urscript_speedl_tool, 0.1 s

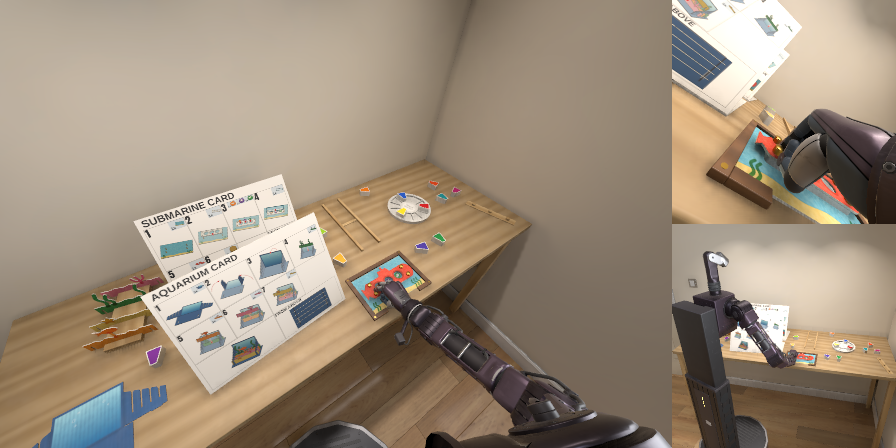R 131 705 385, -37 81 46, -39 -58 71, 0, tips 18 38 67, 13 52 107, 5 37 63, -8 33 56, -19 32 50. Base. Camera 724, 0 71 70, 100 0 0

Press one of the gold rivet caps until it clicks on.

speedl(in_tool([-0.002, -0.011, 0.020, 0.00, 0.00, 0.00]), a=5)
rq_move(255)
set_thumb([0.000, 0.000, 0.000])
set_index([0.003, -0.022, -0.010])
set_middle([0.000, 0.000, 0.000])
set_ring([0.000, 0.000, 0.000])
set_little([0.000, 0.000, 0.000])
set_base([0.000, 0.000, 0.00])
